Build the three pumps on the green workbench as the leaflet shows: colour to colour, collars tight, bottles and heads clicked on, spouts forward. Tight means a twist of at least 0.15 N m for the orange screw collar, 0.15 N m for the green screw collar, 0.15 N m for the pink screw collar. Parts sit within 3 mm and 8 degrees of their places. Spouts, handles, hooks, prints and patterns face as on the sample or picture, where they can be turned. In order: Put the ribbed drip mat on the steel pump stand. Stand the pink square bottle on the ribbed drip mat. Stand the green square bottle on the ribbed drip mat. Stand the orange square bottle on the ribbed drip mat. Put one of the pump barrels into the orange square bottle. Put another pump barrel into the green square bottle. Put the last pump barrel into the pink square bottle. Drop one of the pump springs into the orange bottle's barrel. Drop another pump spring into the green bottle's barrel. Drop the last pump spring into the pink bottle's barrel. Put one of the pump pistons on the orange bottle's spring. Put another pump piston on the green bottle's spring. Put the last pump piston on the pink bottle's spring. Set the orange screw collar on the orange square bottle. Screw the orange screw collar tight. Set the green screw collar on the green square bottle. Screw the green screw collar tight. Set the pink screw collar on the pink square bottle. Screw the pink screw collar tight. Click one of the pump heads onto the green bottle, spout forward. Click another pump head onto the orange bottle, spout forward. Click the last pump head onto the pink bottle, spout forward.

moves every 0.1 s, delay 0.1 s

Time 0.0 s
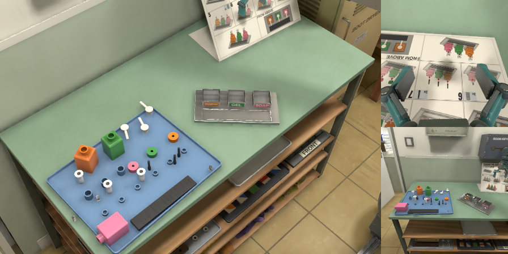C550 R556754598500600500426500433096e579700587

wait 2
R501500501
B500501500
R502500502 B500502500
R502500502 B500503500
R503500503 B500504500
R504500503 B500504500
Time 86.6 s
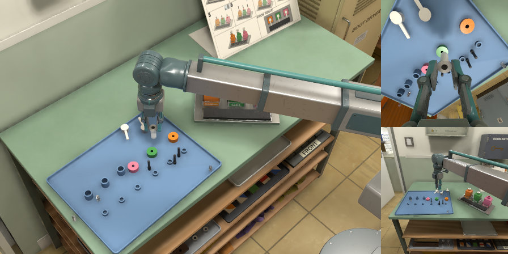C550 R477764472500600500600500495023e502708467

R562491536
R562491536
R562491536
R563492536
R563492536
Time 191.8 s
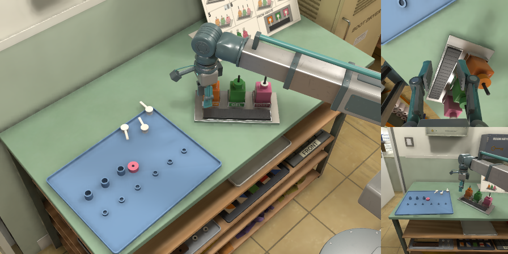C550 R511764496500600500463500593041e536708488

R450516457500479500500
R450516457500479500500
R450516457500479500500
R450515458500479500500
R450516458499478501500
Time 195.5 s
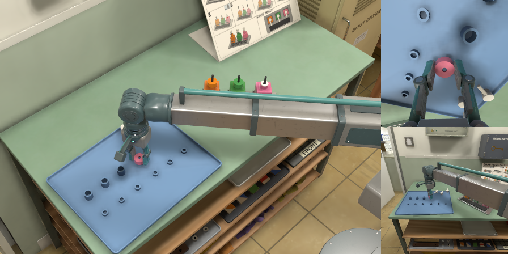C550 R466783457499600500406499534031e489726453

R558482538500479500500
R558482539500479500500
R558482539500479500500
R558483539500479499500
R558483538500479499500
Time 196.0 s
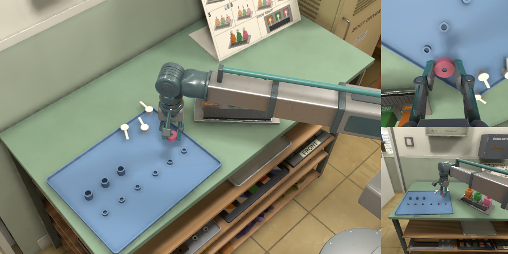C550 R493774475499600500400499501031e518718470

R558483538501478500500
R558483538501478500500
R558483539501479500500
R558483539500479499500
R558482538500479499500
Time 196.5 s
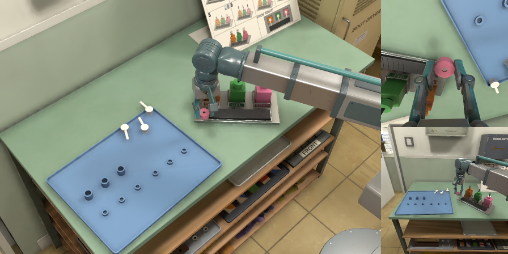C550 R515768490499600500404499473031e537713480

R558483538500479499500
R558483538501479500500
R558483538501479500500
R558483538500479500500
R557483538500479499500
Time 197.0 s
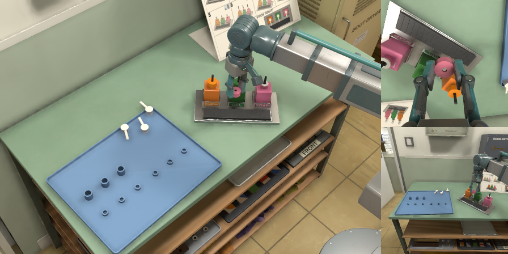C550 R539760506499600500416499445031e559707493

R557482539500479499500
R551488534501481499500
R539497526501485500500
R524504516501491500500
hold
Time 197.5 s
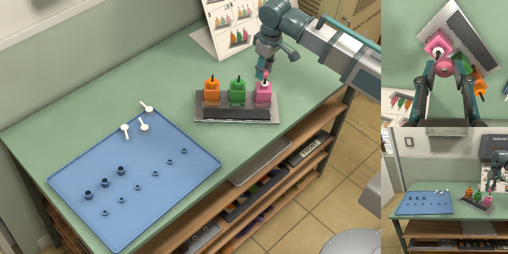C550 R560756520499600500434499425031e579702504

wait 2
R500500500
hold
R500501500
R501505499
R501510499499499500500
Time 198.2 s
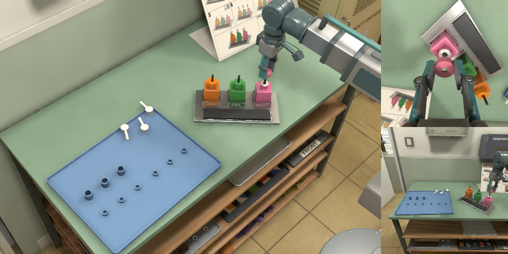C550 R562757521500600500435500424031e581704505

R501513499
R500514500
R500515500500500500500
R500515500
R500514500
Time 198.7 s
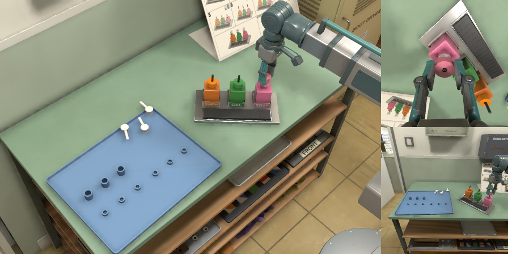C550 R562763521500600500436499423031e582708506

R500514501
R500512501
R500509501500504500500
R500505500500523500500
R500502500500545500500
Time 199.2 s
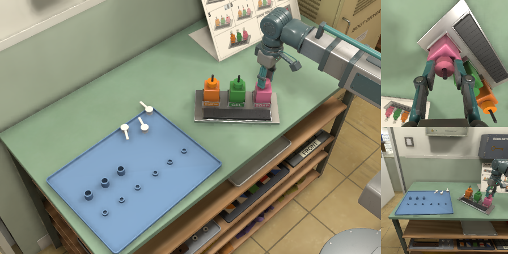C550 R562767521500600500431500428031e582712506

R500502500500561500500
R500502500500569500500
R500502500500571500500
R500502500500572500500
R500502500500571499500
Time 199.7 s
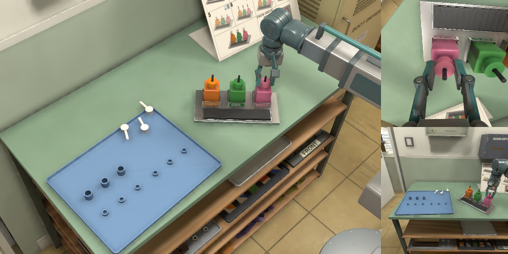C550 R562767521499600500400499503031e582712505

R500502501500571499500
R500502501500572500500
R500502501500572500500
R500502501499572500500
R500502501499572500500
